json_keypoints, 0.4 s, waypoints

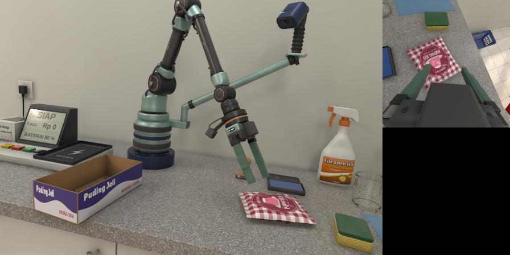R 238 383 96, 30 48 -82, 91 -40 10, 80. Camera 901 355 326, -96 -22 -19, -24 97 8
{"arm": {"points": [202.3, 325.4, 194.8, 192.7, 403.0, 91.0, 283.8, 363.5, 101.0]}}

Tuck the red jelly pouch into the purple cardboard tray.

{"arm": {"points": [184.2, 366.2, 162.1, 170.5, 447.1, 61.3, 265.0, 418.2, 74.6]}}
